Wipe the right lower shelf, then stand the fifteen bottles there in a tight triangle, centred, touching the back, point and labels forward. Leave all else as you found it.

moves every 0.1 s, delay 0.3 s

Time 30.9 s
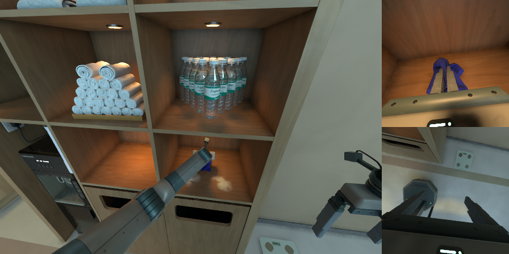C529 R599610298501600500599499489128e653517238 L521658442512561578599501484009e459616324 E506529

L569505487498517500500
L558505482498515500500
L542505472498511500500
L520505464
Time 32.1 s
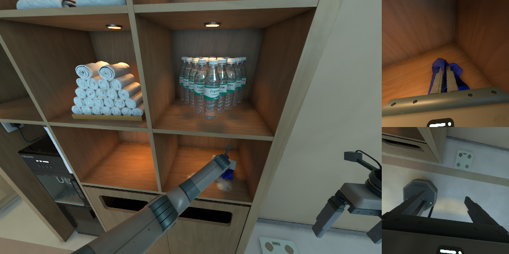C529 R598609298501600500599499489128e652516238 L551658425532561573592500460008e467620318 E506529

L421508509498482501500
L421508509498482501500
L421508509498482501500
L422507509499482501500
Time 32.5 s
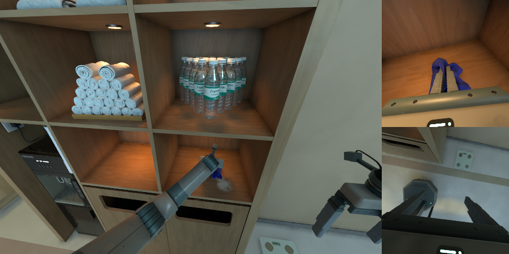C529 R598610298501600500599499489128e652516238 L529658428519561577597500476008e456627316 E506529

L422507509499482501500
L431507507499484501500
L443507505498487500500
L460507503498490500500
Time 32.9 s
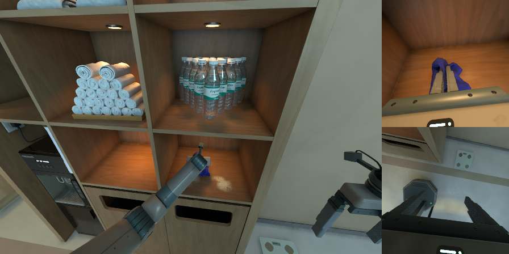C529 R599610298501600500599499489128e652516238 L506658432505561579600500493008e447631315 E506529

hold
L486507500
hold
hold
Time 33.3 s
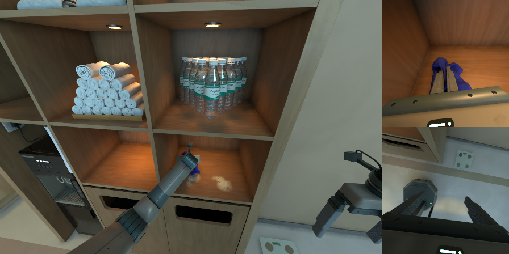C529 R599610298501600500599499489128e652516238 L489658434495561579600499507008e442632314 E506529

hold
hold
L495507498
L494506491
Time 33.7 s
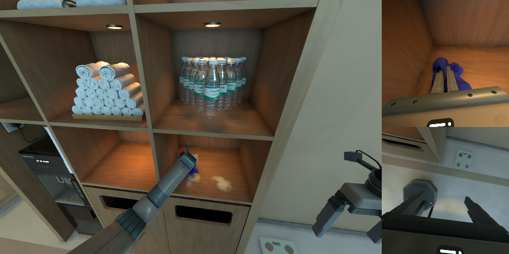C529 R599610298501600500599499489128e652516238 L487658434493561579600499510008e441632314 E506529

L493506482
L494506469
L499506461498501500500
L514506463498504501500
L531506471498508501500
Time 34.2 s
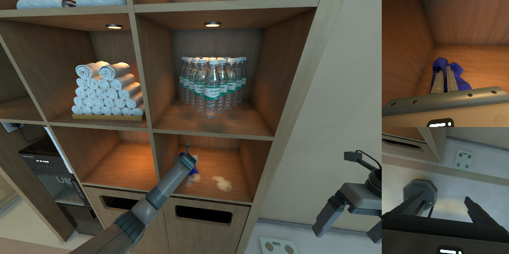C529 R599610298501600500599499489128e652516238 L486658431493560579600499510008e440634312 E506529

L549506480498511500500
L561506485498514499500
L567506487498515499500
L569506488498516499500
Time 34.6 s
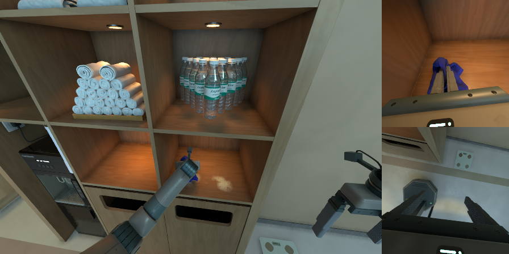C529 R599609298501600500599499489128e653517238 L492658422496560580600501505008e439639307 E506529

L570505489498516500500
L570505489498517500500
L571505489499517500500
L570505488499517499500
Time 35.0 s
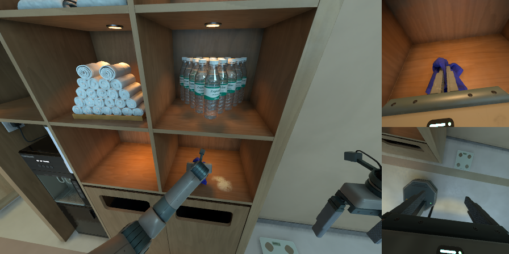C529 R599610298501600500599499489128e653517238 L512658418508561579599501489008e446639307 E506529

L570505488499517499500
L569505488498517499500
L564505487498516500500
L556505484498515500500
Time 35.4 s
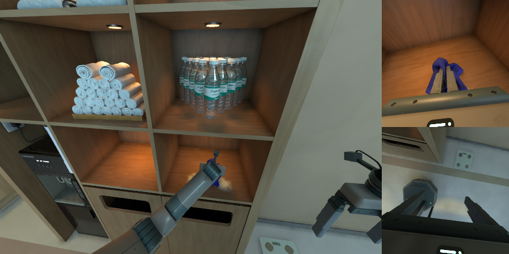C529 R599610298501600500599499489128e652516238 L534658415521561577596501473008e456635308 E506529

L539506473498511500500
L520505464
L497506463499502500500
L478506469499497500500
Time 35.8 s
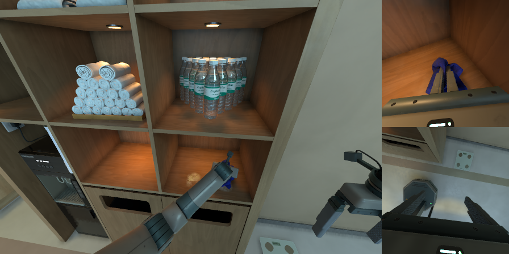C529 R599610298501600500599499489128e652516238 L553658411533561572591501458008e465631309 E506529

L458506483498492500500
L443506495498488500500
L432507504498486501500
L428507507499485501500
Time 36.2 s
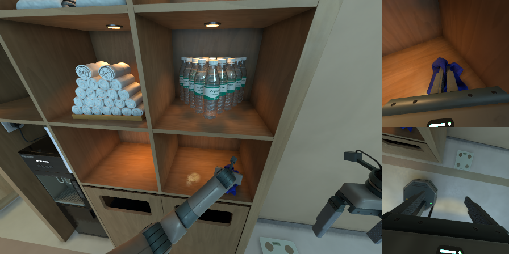C529 R598610298501600500599499489128e652516238 L554658401535560572590500456008e464636304 E506529

L425507508499484501500
L425507508499483501500
L424507509498483501500
L424507509498482501500
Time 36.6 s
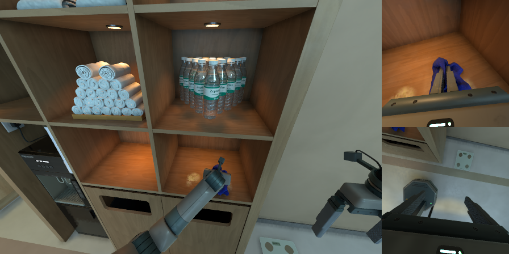C529 R598610298501600500599499489128e652516238 L535658402525561576595499469008e456642300 E506529

L424507509498482501500
L424507509498482501500
L426507508498483501500
L429507508499484501500
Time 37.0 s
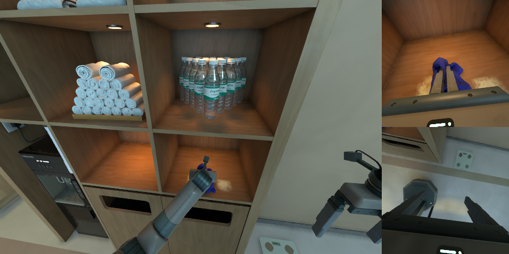C529 R599610298501600500599499489128e652516238 L513658405512561579599499486008e447646297 E506529

L441506506499486501500
L454506504499489501500
L470506502
hold
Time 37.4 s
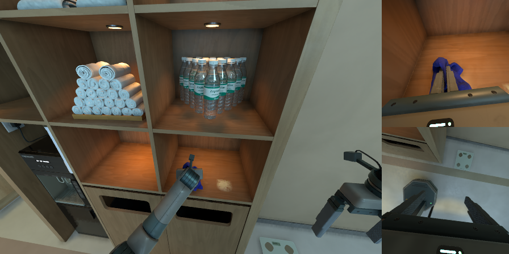C529 R599610298501600500599499489128e652516238 L492658408499561580600499502008e441648295 E506529

hold
hold
hold
hold
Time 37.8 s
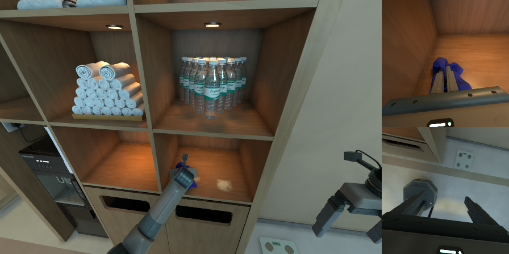C529 R599610298501600500599499489128e652516238 L483658409493560579600499509008e438648295 E506529

L495506495
L494506487
L498506478
L506506471498502500500
L522506471498505500500
L540506476497509500500
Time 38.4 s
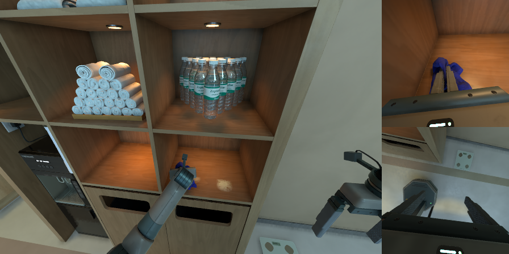C529 R599610298501600500599499489128e652516238 L483658408493560580600500509008e437649294 E506529

L556506482498513500500
L565506487498515500500
L569506489498516500500
L571506488498517499500
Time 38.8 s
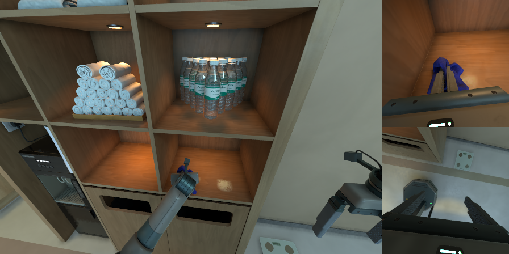C529 R599609298501600500599499489128e653517238 L490658400497560580600500504008e440651289 E506529

L571506488498517499500
L572505488498517499500
L572506489498518500500
L572506489498518500500
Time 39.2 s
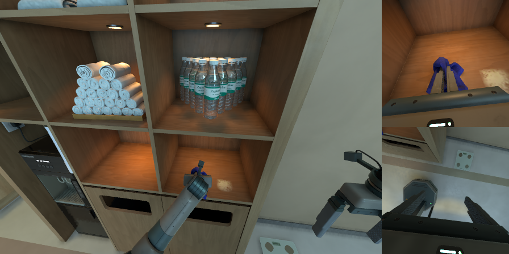C529 R599610298501600500599499489128e653517238 L509658397508561579599501490008e446650290 E506529

L571505489498518500500
L569505488498517499500
L561506484498515499500
L547505478499512499500
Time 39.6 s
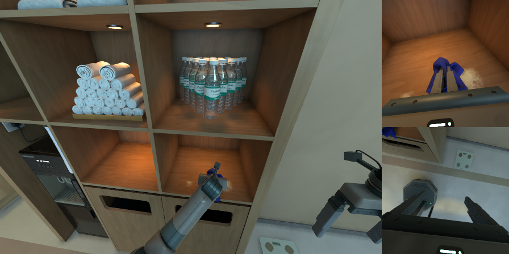C529 R599610298501600500599499489128e652516238 L531658394522561576596501472008e455648292 E506529

L525506474
L501506472498503500500
L476506478498497500500
L454506489498492501500
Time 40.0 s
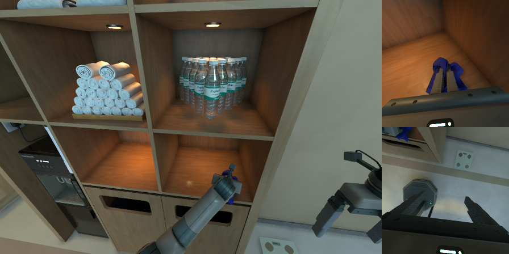C529 R599610298501600500599499489128e652516238 L552658389534561572590500457008e464645292 E506529

L439506499498487501500
L430507505498485501500
L426507508498484501500
L424507509499483501500
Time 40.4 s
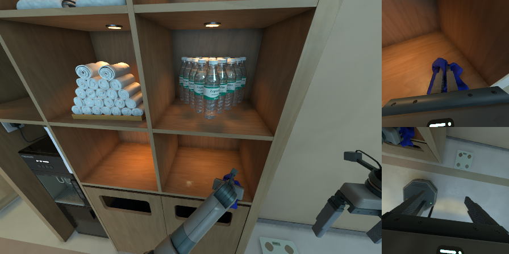C529 R598610298501600500599499489128e652516238 L548658383534560572591500458008e461648288 E506529

L424507509499483501500
L424506509499482501500
L424506509498482501500
L424506509498482501500
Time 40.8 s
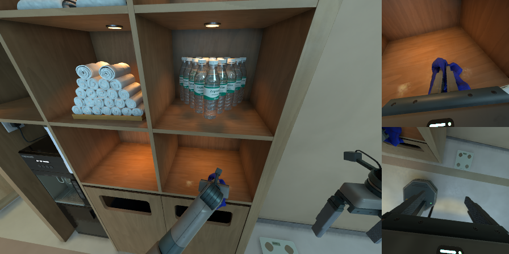C529 R599610298501600500599499489128e652516238 L527658385522561576596499473008e453652284 E506529

L425507508498483501500
L426506508498483501500
L434506507499485501500
L446506505499487501500
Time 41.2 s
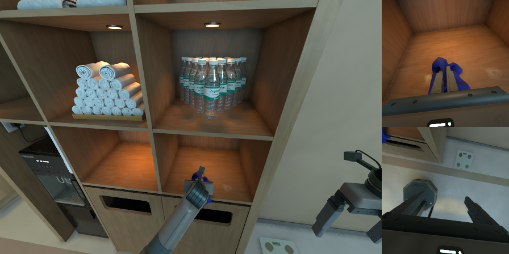C529 R599610298501600500599499489128e652516238 L505658389509561579599499490008e446655281 E506529

L462506503499491501500
L477506502498494501500
hold
hold
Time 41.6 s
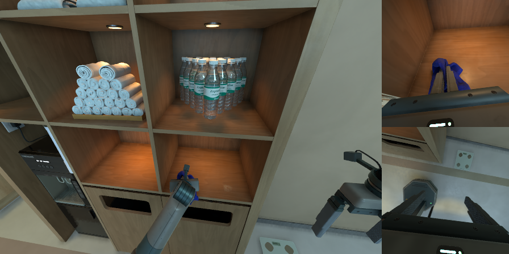C529 R599610298501600500599499489128e652516238 L486658391496561580600499505008e440656279 E506529

hold
hold
L499506499499500500500
L507505498499502500500
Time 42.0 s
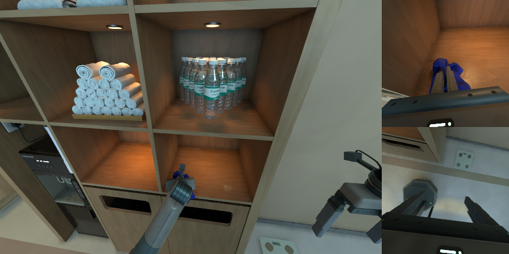C529 R599610298501600500599499489128e652516238 L481658392493561579600499510008e439656279 E506529

L522505496499505501500
L540505493498509500500
L555505491498512500500
L563505489498514499500
L567504489498515499500
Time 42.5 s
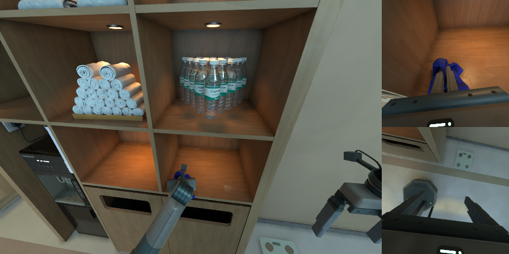C529 R599609298501600500599499489128e653516238 L485658392494560580600500507008e440656279 E506529

L568504489498516499500
L569505489499517500500
L569505488499517500500
L569505488499517500500
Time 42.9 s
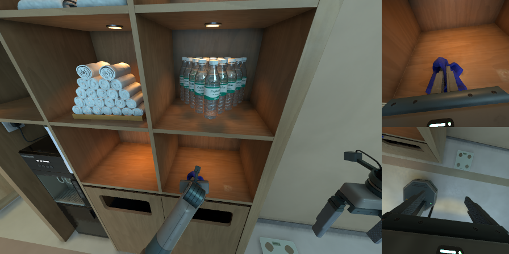C529 R599610298501600500599499489128e652517238 L503658389506561579600500493008e447655280 E506529

L569505488498517499500
L569505488498517499500
L569505488498517499500
L567505488498517500500e522487514
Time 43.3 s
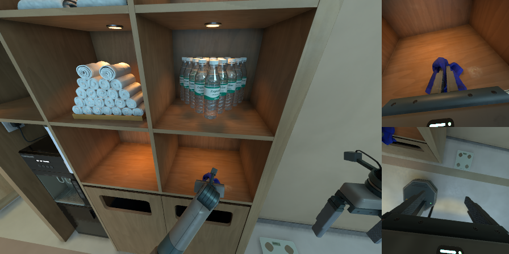C529 R599610298501600500599499489128e653516238 L525658386519561577597501476008e455654281 E506529

L562505488499516500500e517487516
L549505486499513500500
L528505483e503496506
L503505483498503500500
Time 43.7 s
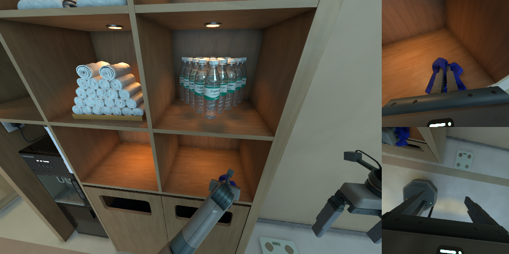C529 R599610298501600500599499489128e652516238 L547658382531561573592501460008e463650284 E506529

L477506489498497500500
L456506497498492500500
L440506504498488500500
L432506508499485501500
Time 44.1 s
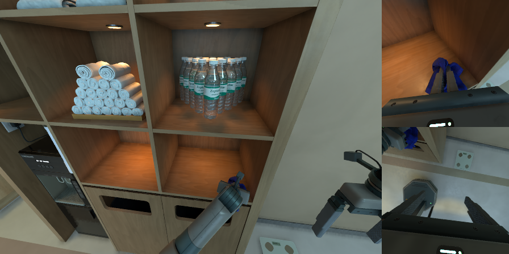C529 R599610298501600500599499489128e652516238 L555658378537561570588500453008e465648286 E506529

L428506509499484501500e474511491
L427506510499483501500
L427507510498483501500
L427507510498483501500
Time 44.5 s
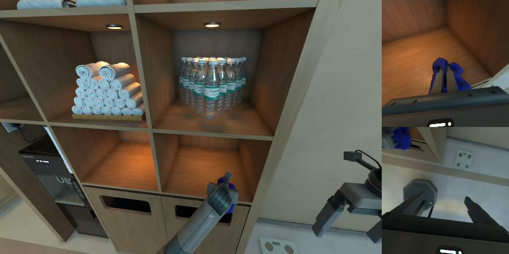C529 R598609298501600500599499489128e652516238 L536658379528560575594499466008e457653281 E506529

L426507510498483501500
L425506510499483501500e476505494
L425506510499483501500
L427506510498483501500
